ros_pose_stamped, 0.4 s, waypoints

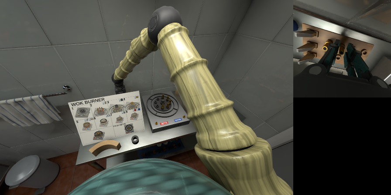R 775 101 54, -1 0 -100, 12 -99 0, 23. Base. Camera 132 -13 679, 72 -11 -69, -16 -99 0
pose: {position: {x: 0.7755, y: 0.1006, z: 0.0543}, orientation: {x: -0.998, y: -0.059, z: 0.003, w: 0.002}}
gripper: {position: 0.0227}
base: {forward: 0.0000, left: 0.0000, turn_left: 0.000}

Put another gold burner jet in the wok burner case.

pose: {position: {x: 0.7757, y: 0.1005, z: 0.0541}, orientation: {x: -0.998, y: -0.059, z: 0.002, w: 0.001}}
gripper: {position: 0.0000}
base: {forward: 0.0001, left: 0.0000, turn_left: 0.000}
